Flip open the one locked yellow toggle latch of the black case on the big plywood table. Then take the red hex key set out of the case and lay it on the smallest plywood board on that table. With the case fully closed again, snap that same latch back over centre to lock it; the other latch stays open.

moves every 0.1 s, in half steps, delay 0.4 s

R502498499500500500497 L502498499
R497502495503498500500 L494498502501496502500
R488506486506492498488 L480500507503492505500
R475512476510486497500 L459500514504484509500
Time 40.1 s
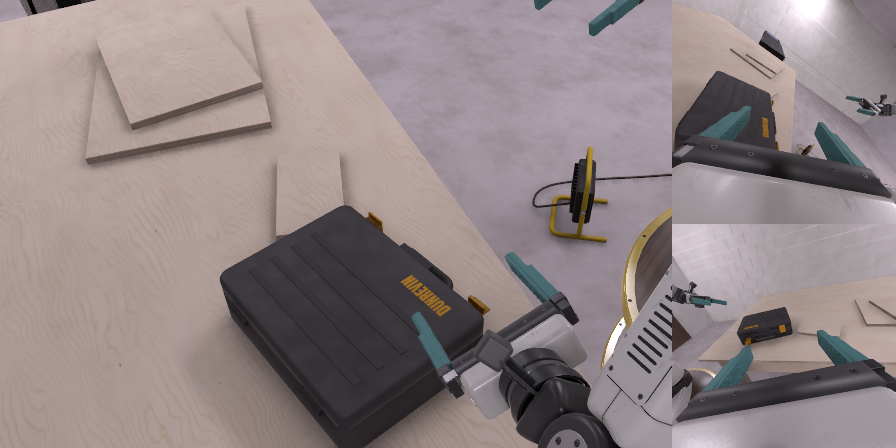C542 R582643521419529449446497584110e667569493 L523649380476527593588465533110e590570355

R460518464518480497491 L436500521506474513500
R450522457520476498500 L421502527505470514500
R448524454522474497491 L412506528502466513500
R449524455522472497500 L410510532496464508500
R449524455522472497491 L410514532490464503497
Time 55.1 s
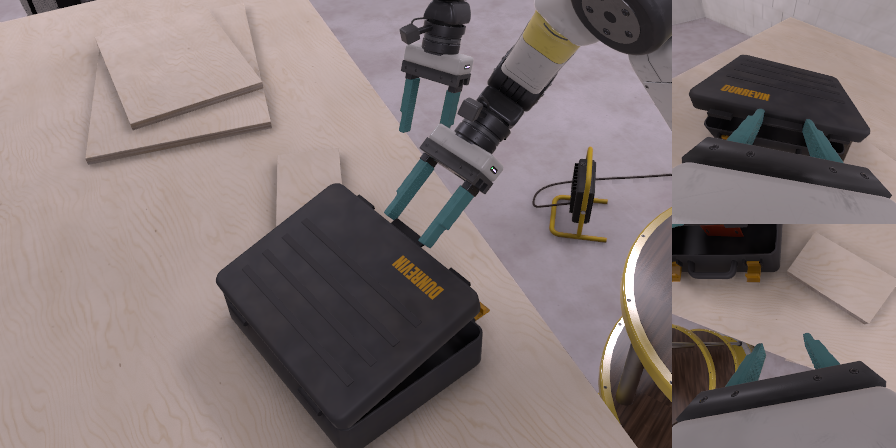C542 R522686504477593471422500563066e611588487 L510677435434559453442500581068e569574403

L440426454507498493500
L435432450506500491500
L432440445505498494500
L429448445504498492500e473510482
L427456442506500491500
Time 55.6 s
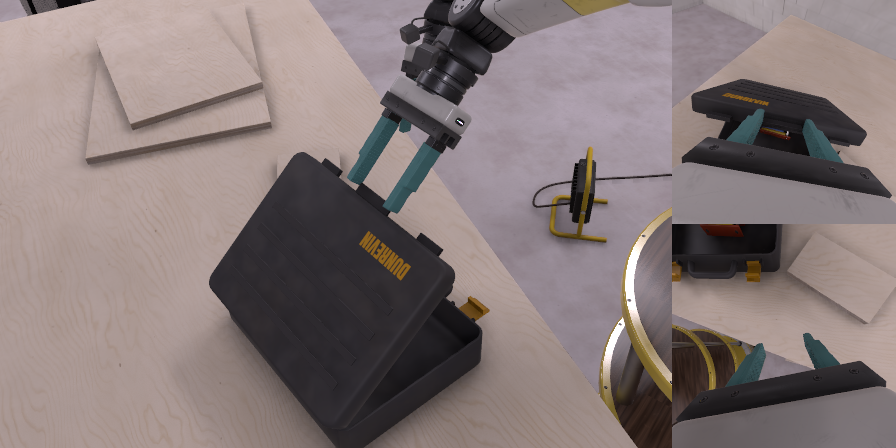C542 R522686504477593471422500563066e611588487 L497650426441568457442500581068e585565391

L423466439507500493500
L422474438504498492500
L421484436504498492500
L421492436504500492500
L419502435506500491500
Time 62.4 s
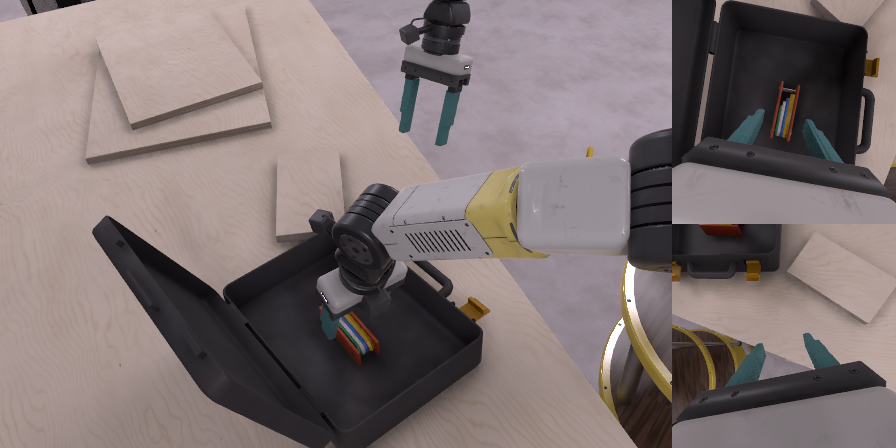C542 R521686504477593471422500563066e611588487 L487698413483594530586500551067e562592347

L496538515
L496536515
L498526511498498501500
L499514506
L501506502
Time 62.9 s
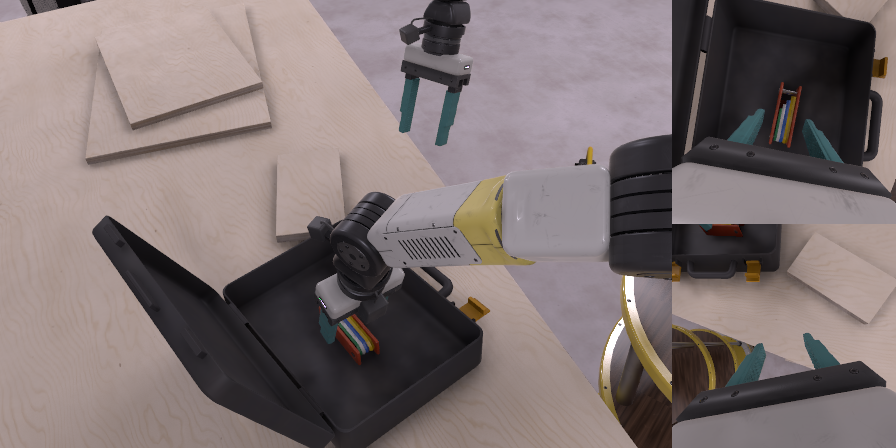C542 R521686504477593471422500563066e611588487 L486704415483594530586499552067e558594348

hold
hold
L503496500500500500460
L503496500500500500460
L503498500500500500460
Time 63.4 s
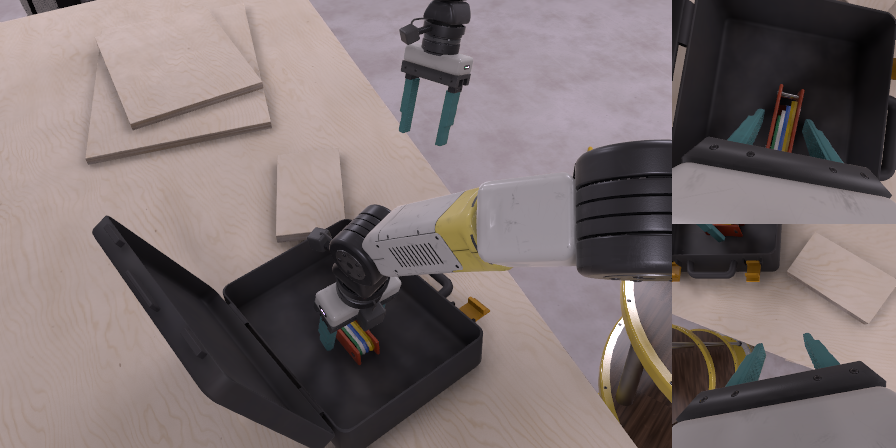C542 R522686504477593471422500563066e611588487 L485711418482594529585500553067e553597350

L503498500501500502460
L503498500501500502468
L503498500500500500500
hold
hold
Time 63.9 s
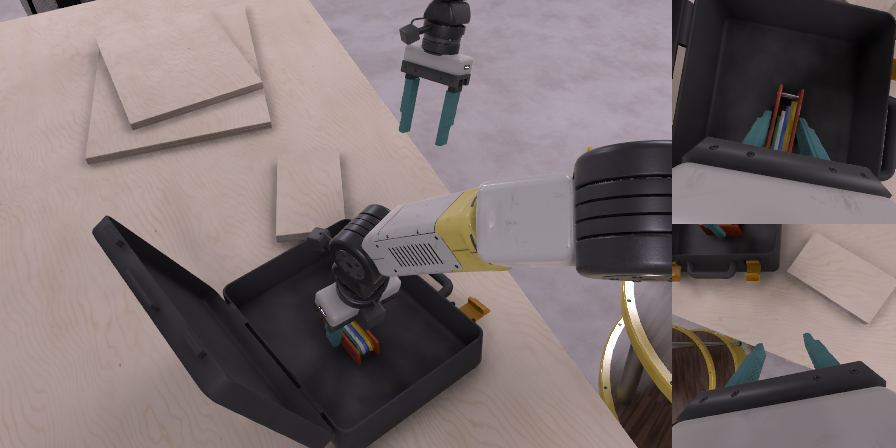C542 R522686504477593471422500563066e611588487 L485710418482594529585500553044e553597351

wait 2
L501486502
L497470507
L494444512
L490420517500502500500
L488410525
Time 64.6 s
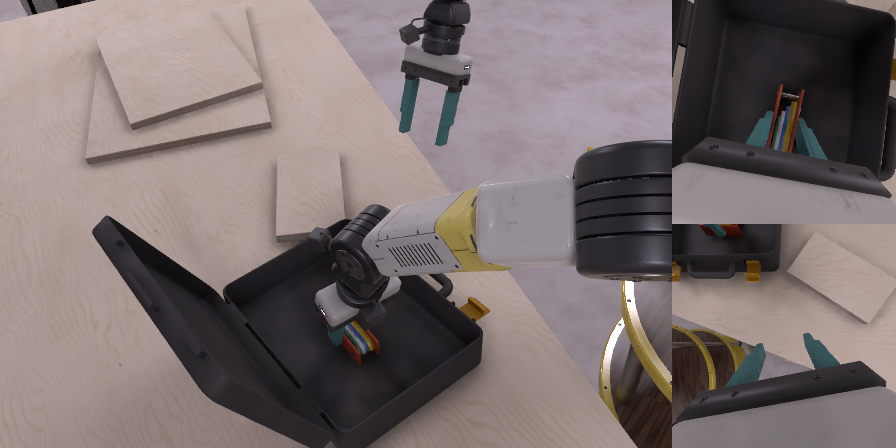C542 R522686504477593471422500563066e611588487 L485711418482594529585500553038e553597350

L486416539501504502500
L487446568501506502500
L486478591500506500500
L486494601500508500500
L487496602501508502500
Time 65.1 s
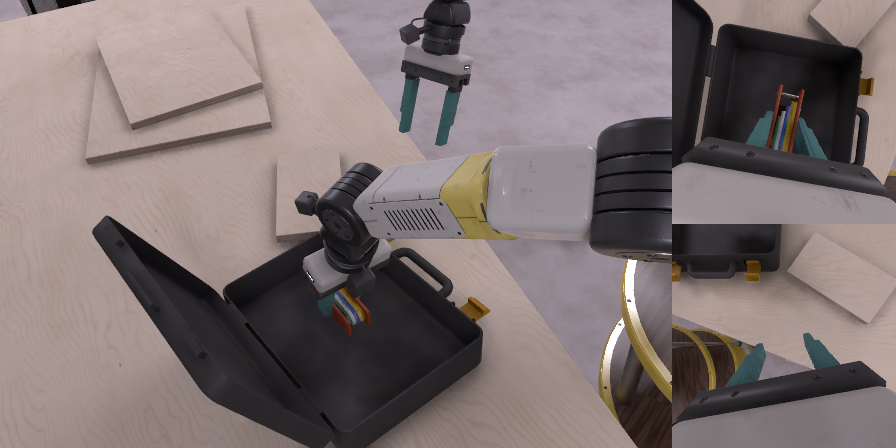C542 R522686504477593471422500563066e611588487 L483697421482594529585500552038e557592352

L487494602501506502500
L488494601500508500500
L488494601501508502500
L486496601501508502500
L486500601501508502500
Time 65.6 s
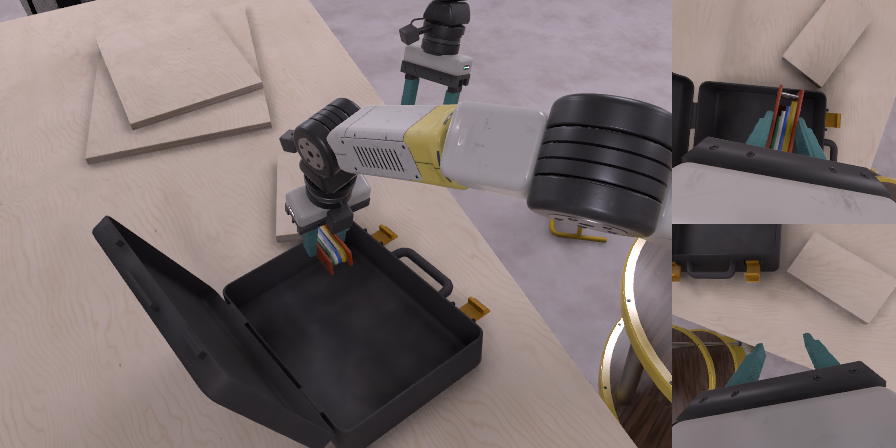C542 R521686504477593471422500563066e611588487 L478688446485594531589500546038e547596365

L487508600501506502500
L486518598501506502500
L484524595500508503500
L485526586498508501500
L488524577501506502500
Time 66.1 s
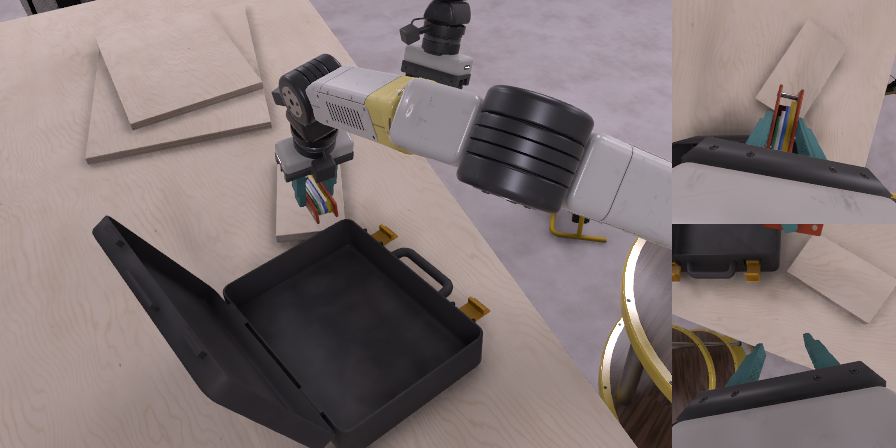C542 R521686504476593471422500563066e611588487 L473688475487594532592499539038e536605385

L490516556
L496508532501502502500
L499502513
hold
hold
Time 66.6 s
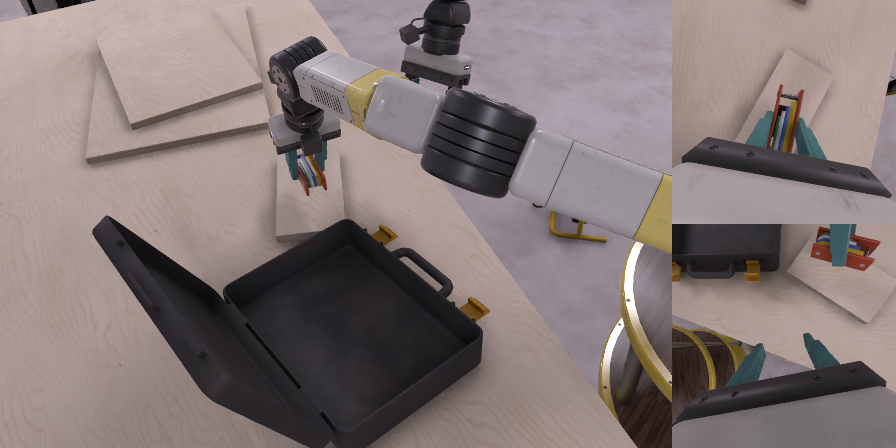C542 R521686504477593471422500563066e611588487 L469695500489594532595500533038e530620409

hold
L504504499
L504512499
L503524498
L503534498500502500500
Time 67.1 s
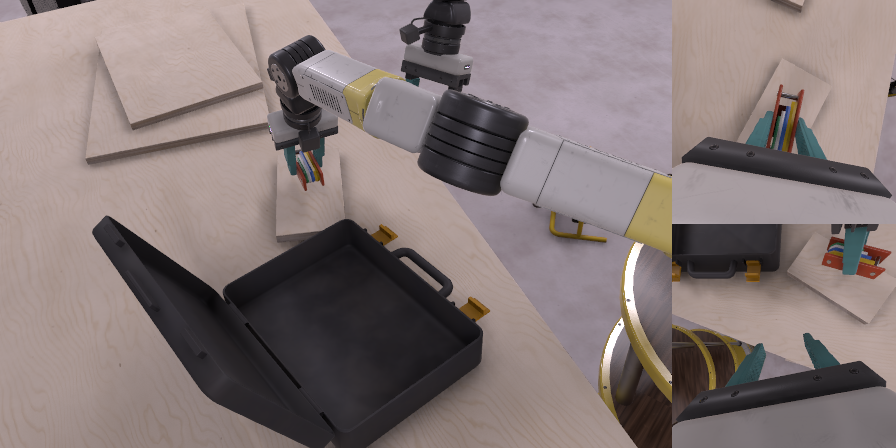C542 R522686504477593471422500563066e611588487 L467697505489594533595500532038e530623413

L503532498
L503522498
L504514499
L506512501500500500524
hold
